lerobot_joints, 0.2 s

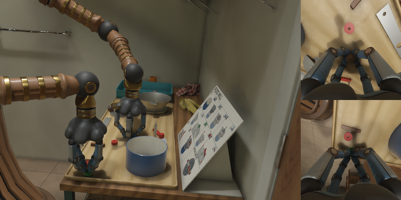R joints 54 50 -99 98 49 -89 71, 616 -206 848, 0 0 -100, 92 -39 0, 12, tips 0 -16 179, 16 0 178, 0 15 179, -16 0 178. L joints 32 63 -106 83 -114 73 -111, 669 106 829, -3 0 -100, -98 -19 3, 16, tips 0 16 178, 18 0 179, 0 -19 178, -18 0 179. Torso joints 486. Base. Camera 958 -901 1337, -19 93 -31, 97 22 6
{"right_j1.pos": 54.2, "right_j2.pos": 49.6, "right_j3.pos": -98.8, "right_j4.pos": 98.3, "right_j5.pos": 48.6, "right_j6.pos": -88.6, "right_j7.pos": 70.6, "right_grip.pos": 6, "right_thumb_x.pos": 0.0, "right_thumb_y.pos": -15.8, "right_thumb_z.pos": 178.8, "right_index_x.pos": 15.7, "right_index_y.pos": -0.5, "right_index_z.pos": 178.2, "right_middle_x.pos": 0.0, "right_middle_y.pos": 15.4, "right_middle_z.pos": 178.7, "right_ring_x.pos": -16.0, "right_ring_y.pos": 0.3, "right_ring_z.pos": 178.5, "left_j1.pos": 32.3, "left_j2.pos": 63.5, "left_j3.pos": -105.7, "left_j4.pos": 82.9, "left_j5.pos": -114.3, "left_j6.pos": 73.4, "left_j7.pos": -111.1, "left_grip.pos": 8, "left_thumb_x.pos": 0.0, "left_thumb_y.pos": 16.2, "left_thumb_z.pos": 178.1, "left_index_x.pos": 17.6, "left_index_y.pos": -0.1, "left_index_z.pos": 178.7, "left_middle_x.pos": 0.1, "left_middle_y.pos": -19.4, "left_middle_z.pos": 178.3, "left_ring_x.pos": -18.1, "left_ring_y.pos": 0.1, "left_ring_z.pos": 178.6, "t1.pos": 485.8, "forward.pos": 0.0, "left.pos": 0.0, "turn_left.pos": 0.0}

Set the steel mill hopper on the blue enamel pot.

{"right_j1.pos": 54.1, "right_j2.pos": 48.6, "right_j3.pos": -98.0, "right_j4.pos": 97.9, "right_j5.pos": 47.7, "right_j6.pos": -89.1, "right_j7.pos": 73.9, "right_grip.pos": 6, "right_thumb_x.pos": 0.0, "right_thumb_y.pos": -15.7, "right_thumb_z.pos": 178.8, "right_index_x.pos": 16.0, "right_index_y.pos": -0.5, "right_index_z.pos": 178.3, "right_middle_x.pos": 0.0, "right_middle_y.pos": 15.5, "right_middle_z.pos": 178.6, "right_ring_x.pos": -16.2, "right_ring_y.pos": 0.4, "right_ring_z.pos": 178.4, "left_j1.pos": 32.2, "left_j2.pos": 63.4, "left_j3.pos": -105.7, "left_j4.pos": 82.7, "left_j5.pos": -114.3, "left_j6.pos": 73.3, "left_j7.pos": -111.1, "left_grip.pos": 8, "left_thumb_x.pos": 0.0, "left_thumb_y.pos": 17.2, "left_thumb_z.pos": 178.1, "left_index_x.pos": 18.6, "left_index_y.pos": -0.1, "left_index_z.pos": 178.7, "left_middle_x.pos": 0.1, "left_middle_y.pos": -20.4, "left_middle_z.pos": 178.3, "left_ring_x.pos": -19.1, "left_ring_y.pos": 0.0, "left_ring_z.pos": 178.6, "t1.pos": 485.7, "forward.pos": -0.2, "left.pos": 0.0, "turn_left.pos": 0.0}
